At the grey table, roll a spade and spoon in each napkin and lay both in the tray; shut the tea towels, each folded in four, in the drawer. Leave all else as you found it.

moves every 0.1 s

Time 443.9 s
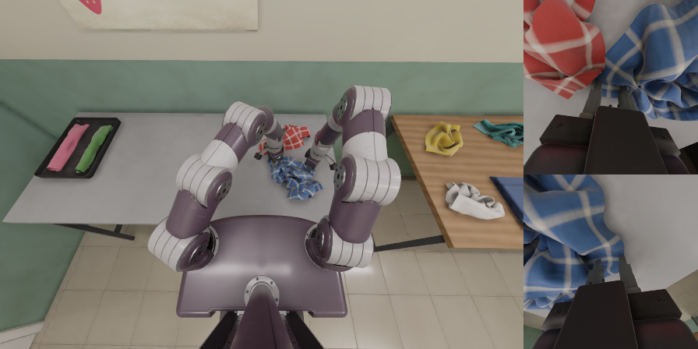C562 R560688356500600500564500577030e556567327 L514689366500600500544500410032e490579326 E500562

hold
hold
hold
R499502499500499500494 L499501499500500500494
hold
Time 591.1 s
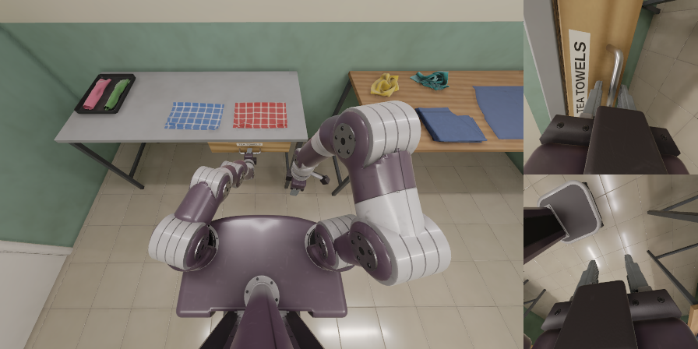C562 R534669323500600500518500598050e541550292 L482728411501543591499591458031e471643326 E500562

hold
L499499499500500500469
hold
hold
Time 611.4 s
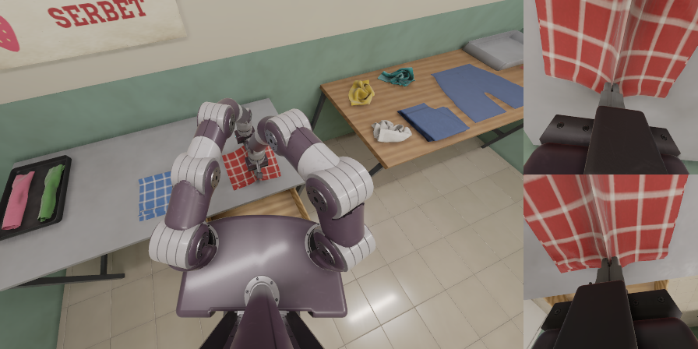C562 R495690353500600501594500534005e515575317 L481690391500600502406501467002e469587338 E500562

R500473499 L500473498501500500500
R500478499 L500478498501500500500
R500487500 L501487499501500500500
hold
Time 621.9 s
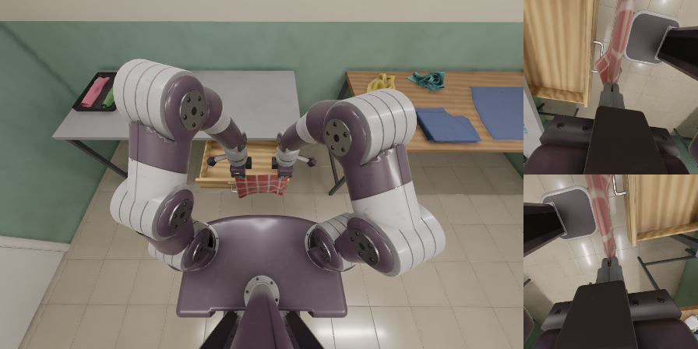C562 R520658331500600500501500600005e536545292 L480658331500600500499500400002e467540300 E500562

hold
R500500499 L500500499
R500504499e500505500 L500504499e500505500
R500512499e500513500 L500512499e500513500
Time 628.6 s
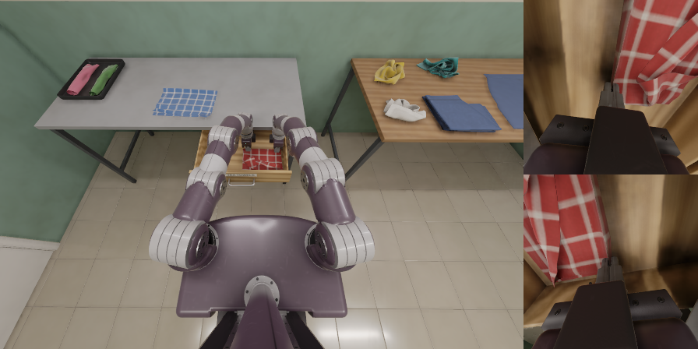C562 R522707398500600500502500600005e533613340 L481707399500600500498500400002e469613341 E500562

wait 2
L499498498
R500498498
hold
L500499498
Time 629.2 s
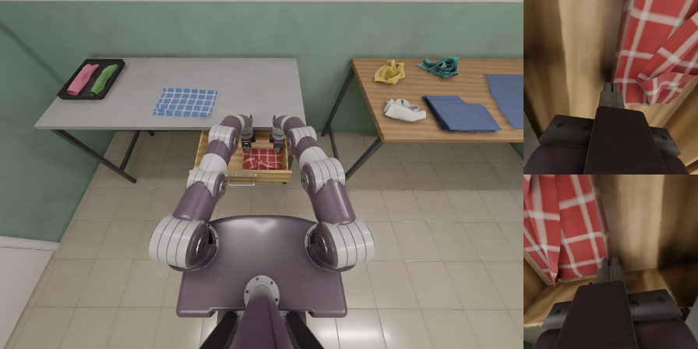C562 R522707398500600500502500600005e533613340 L481707399500600500498500400002e469612341 E500562

hold
hold
R500494494 L499493495
R500488489 L499487490
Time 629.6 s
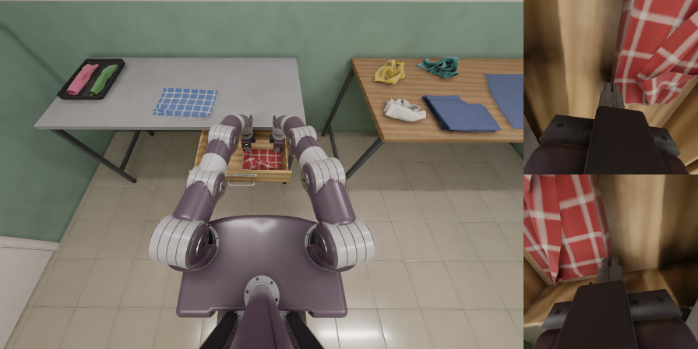C562 R522707397500600500502500600005e533611339 L481706398500600500498500400002e469610341 E500562

R500481485 L500481484
R500478482 L500478481
R500477480 L499477480
R500476479 L499476479
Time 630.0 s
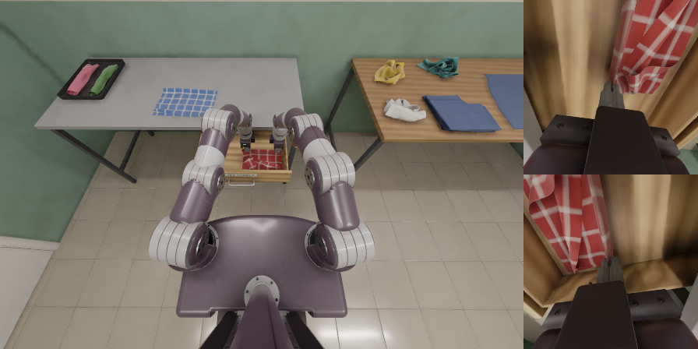C562 R521698390500600501502499600005e532596337 L481698391500600501498501400002e469593340 E500562

R500475478 L500476477
R500474476 L500474475
R500473474 L499473473
R500473473 L499474473
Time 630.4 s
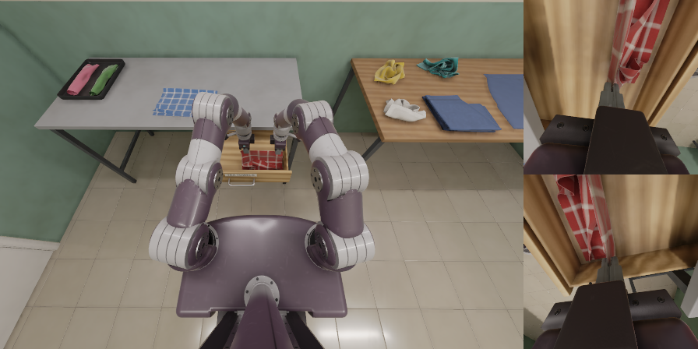C562 R521687380500600501502499600005e532580331 L480687381500600501498501400002e469577335 E500562

R499476476 L500477476
R499482482 L500483482
R500490490 L499490490
hold
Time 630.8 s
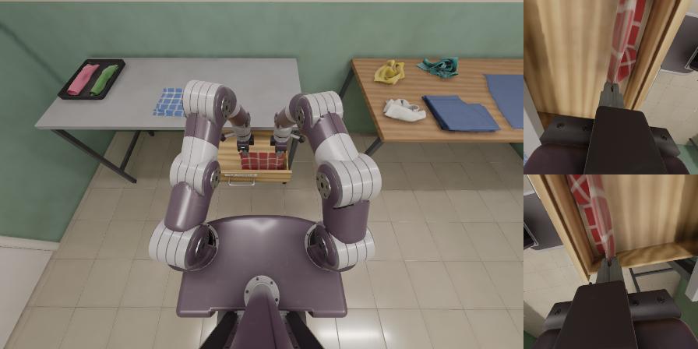C562 R521679373500600500502500600005e532571326 L480679374500600500498500400002e469567331 E500562

L500499499
hold
hold
L500499499
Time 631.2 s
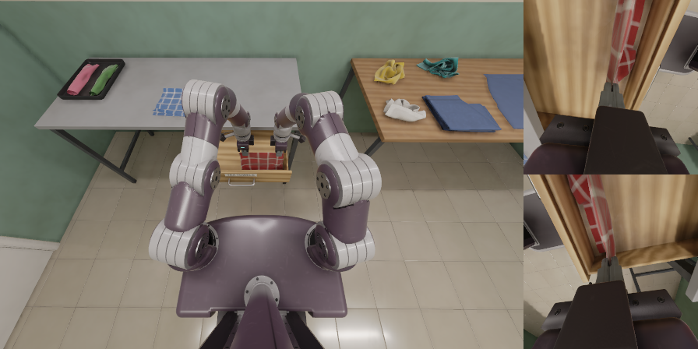C562 R521680372500600500502500600005e532571326 L480679373500600500498500400002e469567331 E500562

hold
L500499500
R500496504 L500496504
R500492509 L500492509
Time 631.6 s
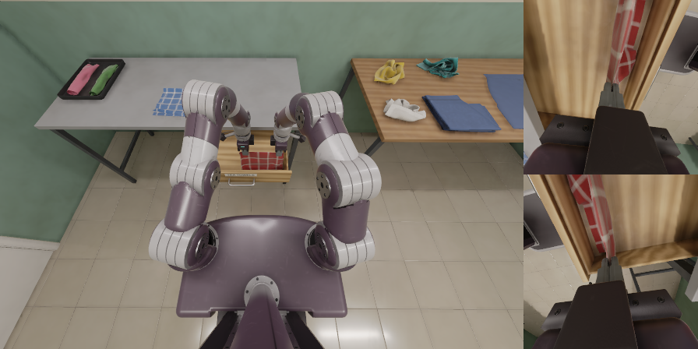C562 R521679373500600500502500600005e532571326 L480679374500600500498500400002e469567331 E500562

R501490511 L500490511
R501490511 L500490511
R500493507 L500493507
hold
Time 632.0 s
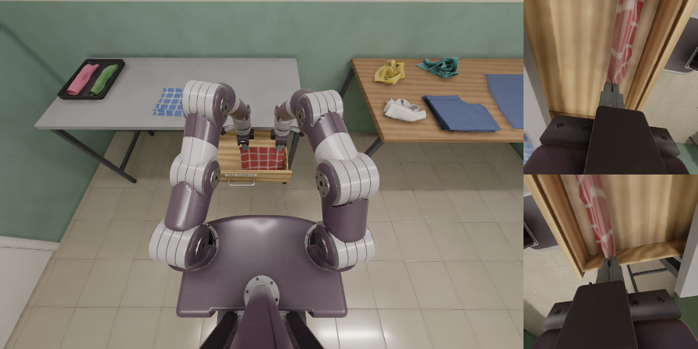C562 R521676378500600500502500600005e533571327 L480675379500600500498500400002e469568331 E500562

hold
hold
hold
hold
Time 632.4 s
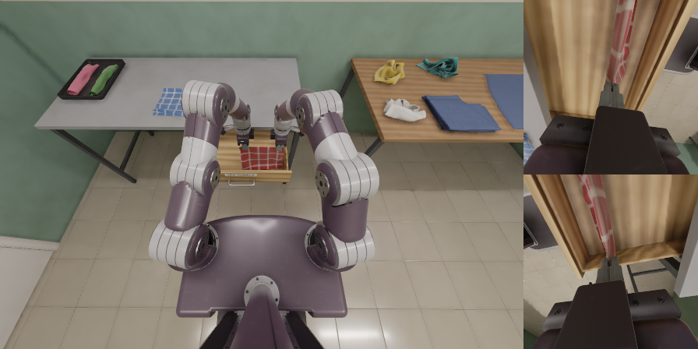C562 R521676378500600500502500600005e533571327 L480675379500600500498500400002e469568331 E500562

hold
hold
hold
hold
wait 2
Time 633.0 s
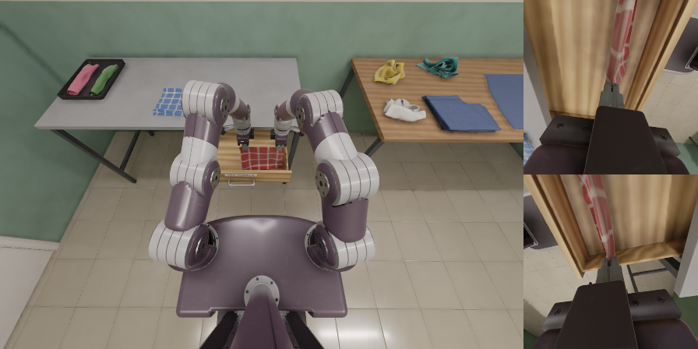C562 R521676378500600500502500600005e533571327 L480675379500600500498500400002e469568331 E500562

R501502504 L500502505
R501506511 L500506511
R500509516 L500510516
R500512518 L500511519
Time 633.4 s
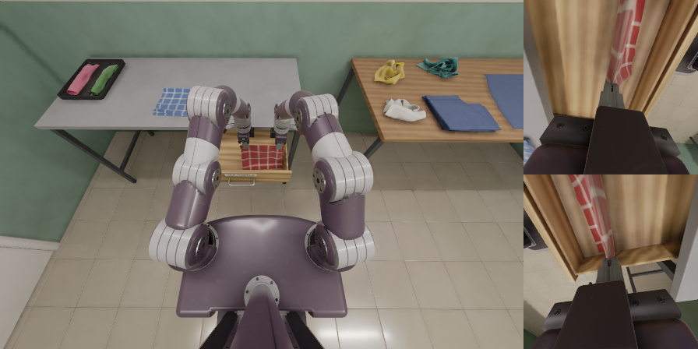C562 R521679383500600499502501600005e533576330 L481679384500600499498499400002e469573334 E500562

R501512519 L500512519
R501513517 L500513517
R500513516502500500500 L500513515502500500500
R500513514503500500500 L500513514503500500500
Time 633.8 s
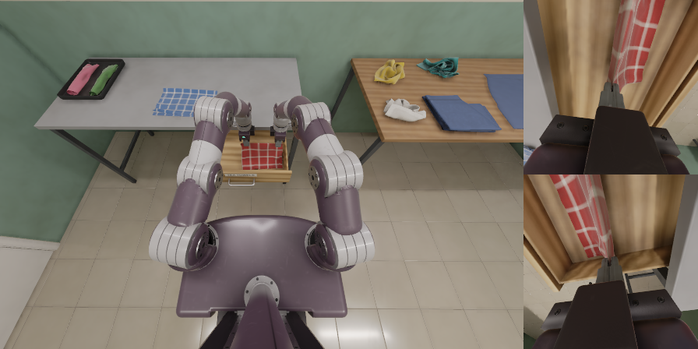C562 R521684390500600500502500600005e533586335 L481684391500600500498500400002e469583338 E500562

R501513513503500500500 L500513513503500499500
R501513513503500501500 L500514512503500499500
R501514511503500501500 L500514512503500500500
R501515510503500500500 L500515511503500500500
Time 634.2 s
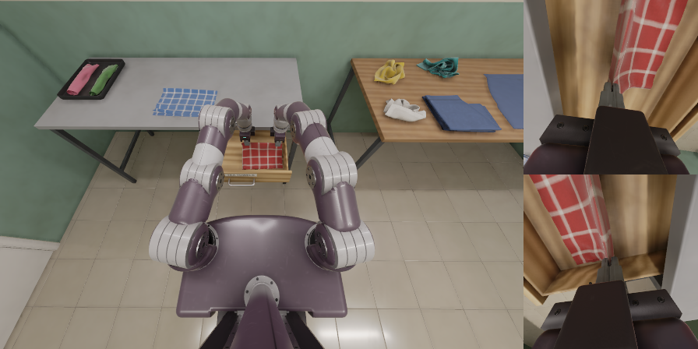C562 R522692397499600504502496600005e533594337 L481691398501600504498504400002e469591340 E500562

R500517510504500500500 L500516510504500499500
R500518509506500501500 L500517509506500499500
R500517508506500501500 L499518507506500499500
R500516506506500501500 L500517506506500499500
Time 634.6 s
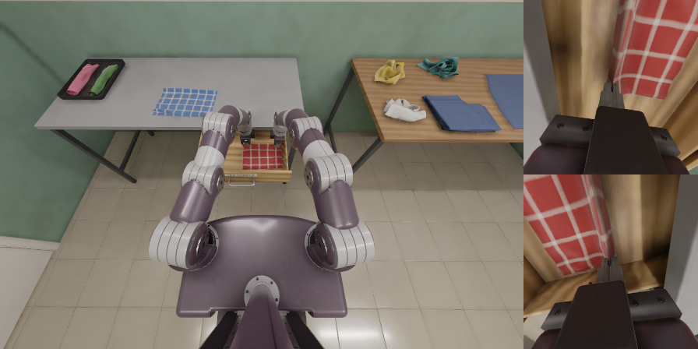C562 R522700401498599511503489599005e533601339 L481700402502599511498511401002e468599341 E500562

R500516503 L500516504505499499500
R501515501503500500500 L500514501
R501512500 L499512500
R500509499 L499509500501500500500
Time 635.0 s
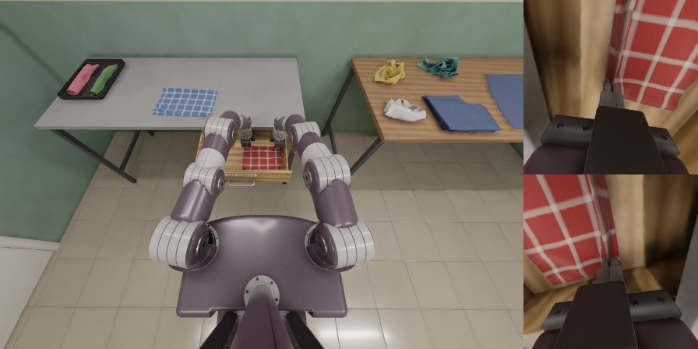C562 R522706402498599515503486599005e533606339 L481706403503599514498514401002e468604342 E500562

R500504499501499500500
L500500499501500500500
hold
hold
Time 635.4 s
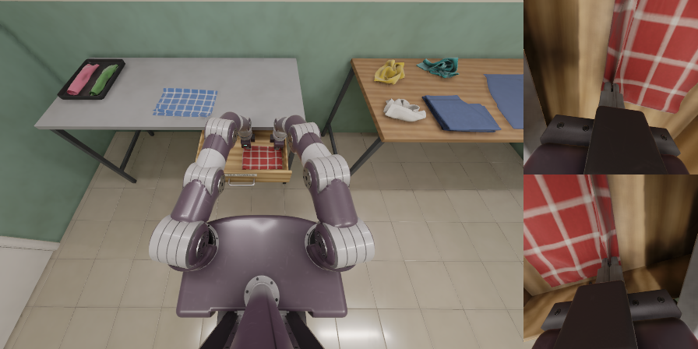C562 R522707402497599515502485599005e533607339 L481707403503599515498515401002e468605342 E500562

R500500500501500501511 L500498500501500500513
R500499501502500501526 L500498501502500499528
R501498501502500500500 L500497502503500499500
R501496503503500500500 L500496503503500500500
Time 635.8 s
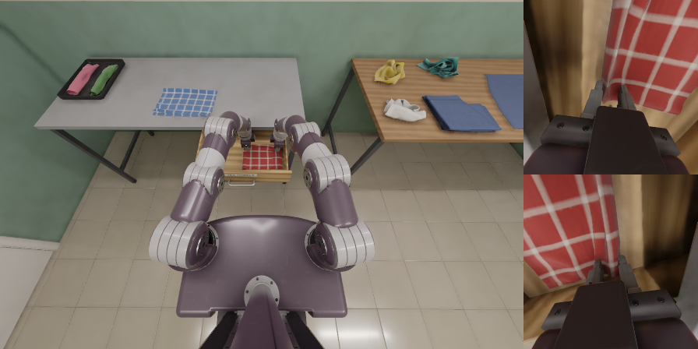C562 R522707403497598518502482598031e533607339 L481706404504598518498518402030e468604342 E500562

R500494505506500501500 L500495504505500499500
R500494506508500501500 L500494506508500499500
R500494508509500501500 L500493508509500499500
R500493508509500502497 L500493508509500498497
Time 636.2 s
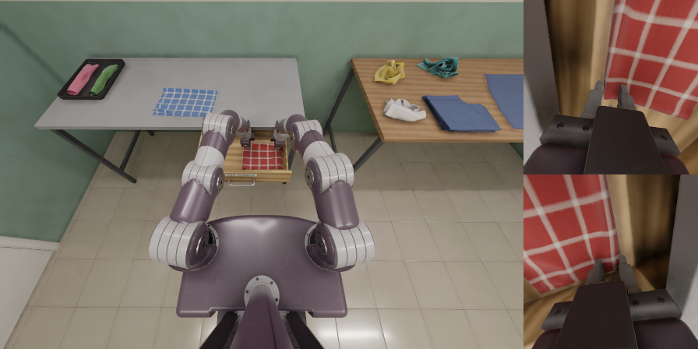C562 R522704406495595529503471596031e534604338 L481704407506595529499529404030e468600341 E500562

R500492507508500502500 L500493508508500498500
R501493506507500501500 L500493506507500499500
R501494505507500501500 L500493504507500499500
R500494503507500501500 L500494503507500499500
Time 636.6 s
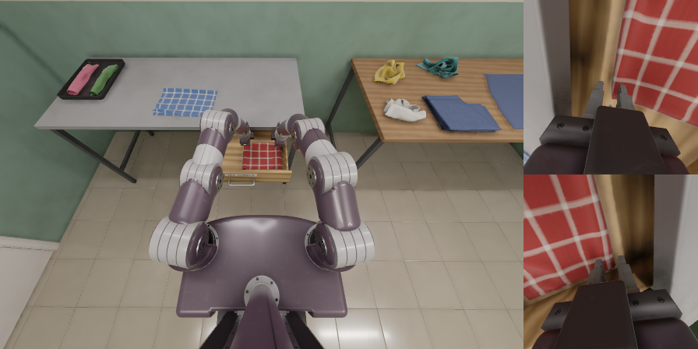C562 R522702409493592540503461592028e535601337 L481701410508592540500540408027e468597341 E500562

R500496501
L500498500
hold
hold
hold
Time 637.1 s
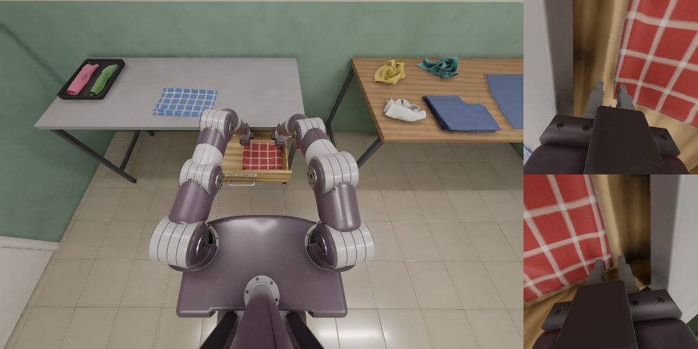C562 R522701410493591541504459591028e535600336 L481701411508591541500541409027e467596341 E500562

L500499499
hold
L500500500
hold
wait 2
